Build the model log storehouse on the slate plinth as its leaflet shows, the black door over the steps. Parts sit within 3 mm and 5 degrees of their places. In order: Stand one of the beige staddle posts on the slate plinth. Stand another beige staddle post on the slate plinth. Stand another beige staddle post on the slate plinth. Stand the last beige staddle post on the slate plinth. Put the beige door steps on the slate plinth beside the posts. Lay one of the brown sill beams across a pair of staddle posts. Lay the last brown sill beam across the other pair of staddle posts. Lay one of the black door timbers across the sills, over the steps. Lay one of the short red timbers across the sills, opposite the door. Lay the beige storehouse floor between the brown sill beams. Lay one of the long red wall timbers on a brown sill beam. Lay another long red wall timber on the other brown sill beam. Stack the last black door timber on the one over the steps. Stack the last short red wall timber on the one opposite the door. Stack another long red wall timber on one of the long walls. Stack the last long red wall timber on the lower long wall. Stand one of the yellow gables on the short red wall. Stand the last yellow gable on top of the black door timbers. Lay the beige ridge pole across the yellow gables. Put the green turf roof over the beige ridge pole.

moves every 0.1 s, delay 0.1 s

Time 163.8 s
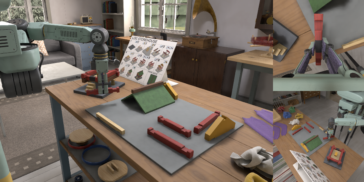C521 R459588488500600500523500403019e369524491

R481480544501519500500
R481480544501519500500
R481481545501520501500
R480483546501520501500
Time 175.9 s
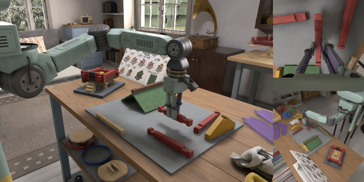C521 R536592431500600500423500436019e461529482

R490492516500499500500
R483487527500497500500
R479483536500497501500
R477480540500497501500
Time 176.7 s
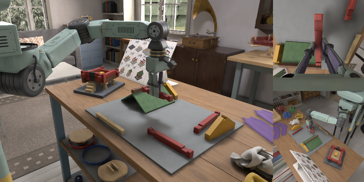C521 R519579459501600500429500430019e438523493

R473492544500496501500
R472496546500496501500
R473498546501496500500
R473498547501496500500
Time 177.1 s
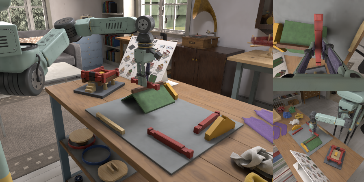C521 R507576479500600500433500426019e421523498

R473498546500496501500
R473499546500496501500
R473499546501496500500
R473499545501496500500
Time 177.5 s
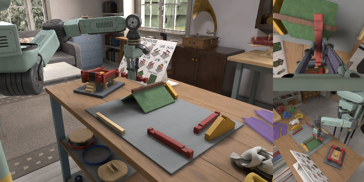C521 R495575499500600500438500422019e407524500

R472498547500495500500
R472499547500495500500
R472499547501496500500
R473499546501496501500
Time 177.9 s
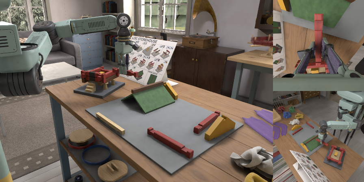C521 R483574520501600500443500418019e396526500

R473498545500496501500
R473498545500496500500
R473498547501496500500
R473499546501496500500
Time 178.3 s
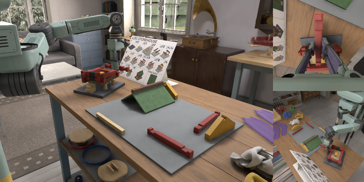C521 R471574540500600499448499414019e391528500

R474499544501496500500
R476499541501496500500
R480499534501497501500
R486501525501498501500
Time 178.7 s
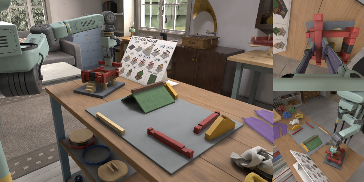C521 R459573559500600499453499412019e392529500

R491503518
R496505510501499500500
R498506504
R499504501
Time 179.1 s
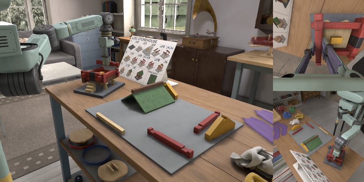C521 R456575565500600500455500411019e395530501

R500502500
hold
hold
hold
R500505500
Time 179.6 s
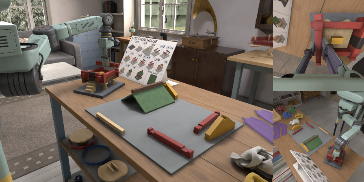C521 R455576565500600500455500411019e394531501

R500510500
R500512500
R500510500
R500508500
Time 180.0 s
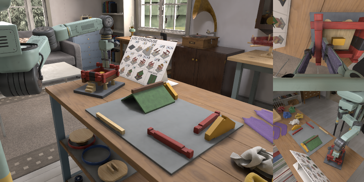C521 R455579565500600500455500411019e393532501

R500506500
R500504500
hold
hold
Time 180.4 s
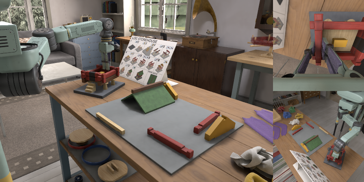C521 R455582565500600500455500411019e393534502

R500500500500500500514
R500500500500500500511
R500499500
hold
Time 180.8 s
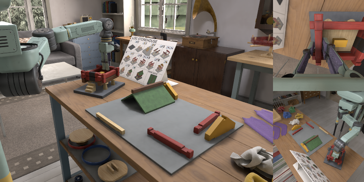C521 R455582565500600500455500411029e393534502

hold
hold
R500491500
R501482498500500500504
R506477487500501500500
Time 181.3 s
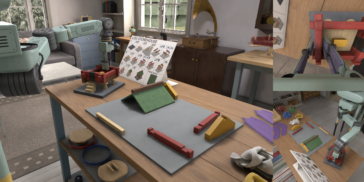C521 R455580565500600500455500411030e393533501

R511479474500502500500
R517487463500503500500
R520497456500503500500
R521502453500503500500
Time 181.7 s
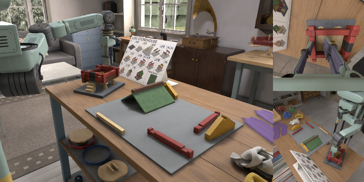C521 R460572555500600501453500412034e390528500

R521502452499503500500
R522503452499503500500
R522504453499503500500
R522504452499503500500
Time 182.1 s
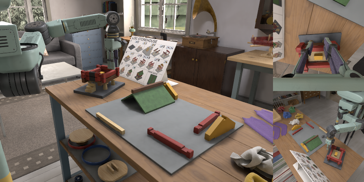C521 R469573534500600501449501414034e387527499

R522503452499503500500
R522503452499503500500
R522503451499504499500
R522503453499504499500
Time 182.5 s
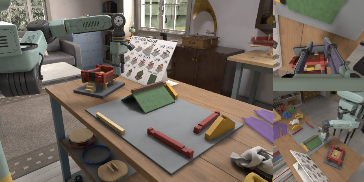C521 R479575513499600501445501417034e391525499

R522503452499503500500
R521504453499503500500
R522504452499503500500
R522503452499503500500
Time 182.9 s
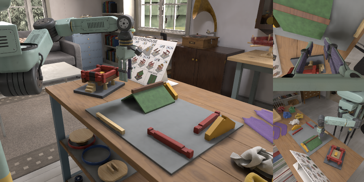C521 R489576492500600501441501420034e399523499

R521503453499503500500
R522505452499504500500
R522507452500504500500
R521509453500503499500
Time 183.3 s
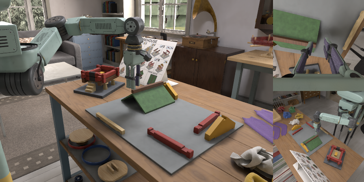C521 R499578470500600500436500423034e413521499

R522510452499503499500
R521510454499503500500
R522510453500503500500e543506489
R521510453500503499500e545519490
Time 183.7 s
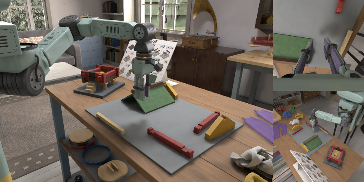C521 R508582450500600500433500426034e430520495

R521510453499503499500e544519487
R521510454499503500500e542509481
R521510454500503500500e541504477
R521510453500503499500
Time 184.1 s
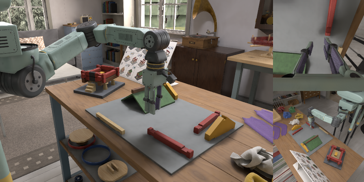C521 R517586429499600500430500429034e450526489

R520510455500503499500
R518509460500503499500
R515508467499503499500
R511507476
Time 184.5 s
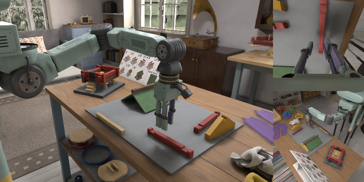C521 R526591409500600501426500432034e467527476

R507508484500501500500
R504507491
R502506496
hold
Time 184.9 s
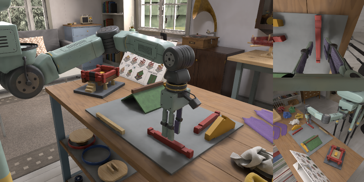C521 R530594401499600501425500434034e473529471

R500502500
hold
hold
hold
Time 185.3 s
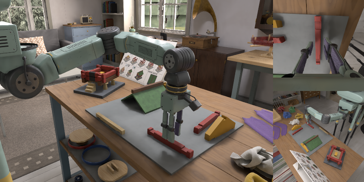C521 R530595401500600500425500434034e473530471

hold
R501508501
R501515502
R501517501
R500514500
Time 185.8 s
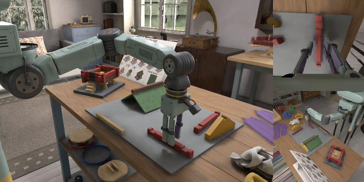C521 R530599402500600500425500434034e473531471

R500510500
R500506500
R500503500
hold
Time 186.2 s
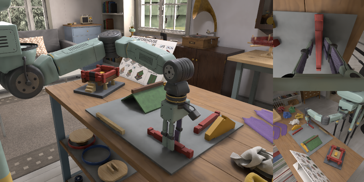C521 R530603402500600500425500434034e474534471

R500501500499500500475
hold
R500500500
hold
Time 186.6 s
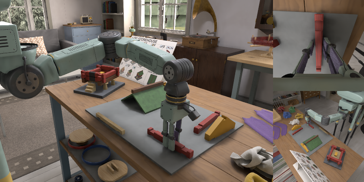C521 R530604402500600500425500434025e473534472

hold
hold
hold
hold
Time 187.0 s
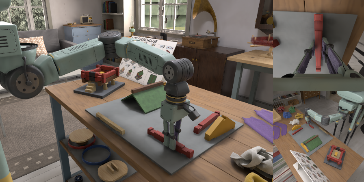C521 R530604402500600500425500434019e473534472

R500498500
R500490500
R500482500
R500479500
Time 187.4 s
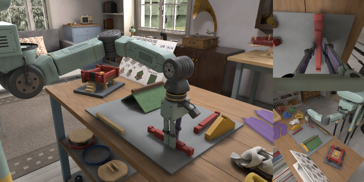C521 R530601402500600499425500434019e473533471

R500480500
R500485500
R500491501
R500496500
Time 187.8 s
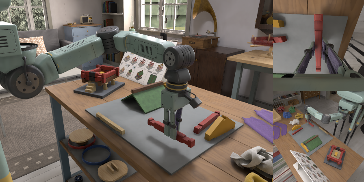C521 R530593402500600500425500434019e472529471

R500498500
hold
hold
hold
R496497507500502500500
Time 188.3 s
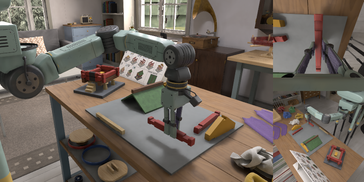C521 R530592402500600500425500434019e472529471

R491493517500504500500
R485489529500507500500
R480487538500509500500
R477485543500511500500
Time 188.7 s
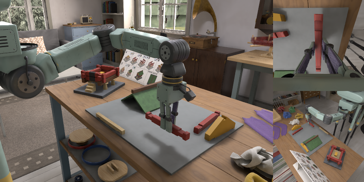C521 R527590409500600500421500439019e466528477

R476484545501511501500
R476485545501511501500
R477485545500511501500
R476485546500511501500
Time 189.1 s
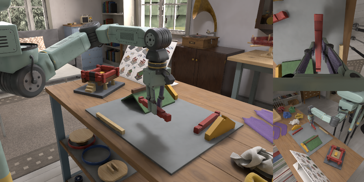C521 R516583428501600500412501452019e449526489

R476486545501511501500
R476488545501512501500
R476491546500512501500
R475494547500511501500
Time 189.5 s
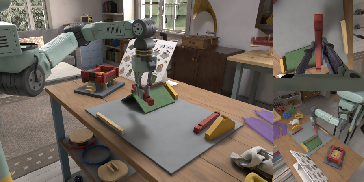C521 R506577448501600500405501469019e430528497

R475496548500511500500e457504508
R475497548501512500500e456496504
R475497548501512500500e460499502
R476497546501512501500e465505502
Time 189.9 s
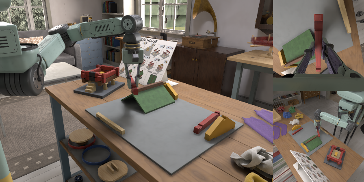C521 R494575469501600500401501486019e411529501

R476497546500511501500e465495497
R476497547500511500500e466492495
R476496546501512500500e472502497
R475497548501512500500e475500496
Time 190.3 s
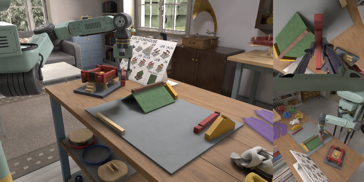C521 R484573490501600499400501503019e395529501

R476498547500511500500e476492493
R475496547501512500500
R476496546501512500500
R475497548501512501500
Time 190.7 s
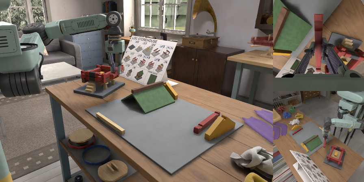C521 R473572510501600500402501522019e384528498

R477498545501511501500e492497497
R479497540501510500500e493489495
R482498533501508500500e495492496
R487500526501506500500
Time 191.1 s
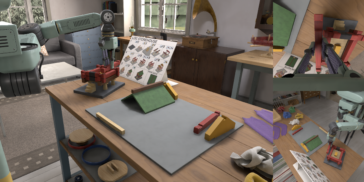C521 R462571530500600499407500538019e380528497

R491503519501505500500
R495505510
R498505504500501500500
R500504501
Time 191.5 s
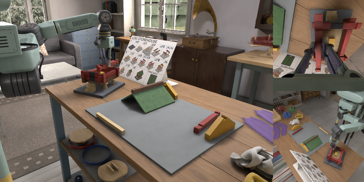C521 R458572539500600500410500544019e379529497

hold
hold
R500500500
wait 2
R500505500
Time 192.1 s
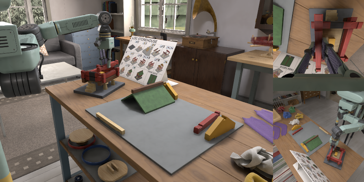C521 R458573539500600500411500545019e379529497

R500510500
R500512500
R500510500
R500508500
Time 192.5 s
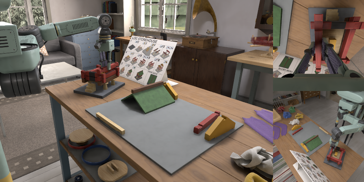C521 R458576539500600500411500545019e379531498

R500505500
R500504500
hold
R500501500
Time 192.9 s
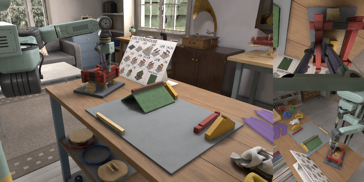C521 R458579539500600500411500545019e378532498

hold
hold
R500500500500500500514
R500499500500500500511
hold
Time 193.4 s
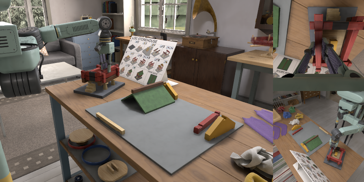C521 R458579539500600500411500545020e378532498

hold
hold
hold
hold
R500490500
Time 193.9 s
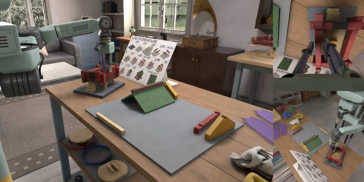C521 R458579539500600500411500545030e379532498

R502481499500500500504
R512478489500501500500
R523480478500502500500
R533489470500503501500
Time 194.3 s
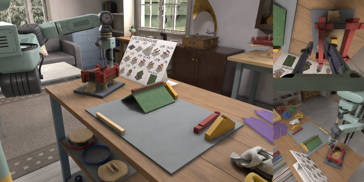C521 R461571536500600500411500546034e380529497

R538499465500503500500
R539505463500503500500
R538506464500503500500
R540506463500503500500
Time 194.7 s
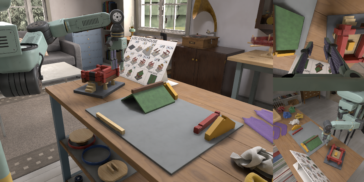C521 R477571521500600500413499549034e390527499

R541507463500503500500
R540507463500503499500
R538506464499503499500
R539506463499503499500
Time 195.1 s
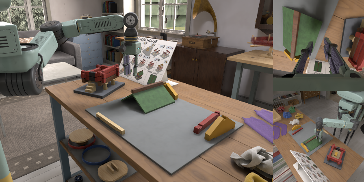C521 R495574504500600501415499553034e404526500

R539506464500503500500
R540507463500503500500
R540507463500503499500
R540508463500503499500
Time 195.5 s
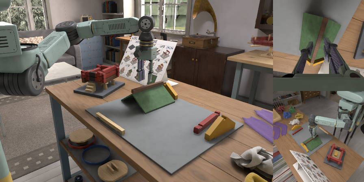C521 R513577488499600500418499557034e422526499

R539509463500503500500
R538511464500503500500
R539512464500503499500
R539512464500503499500
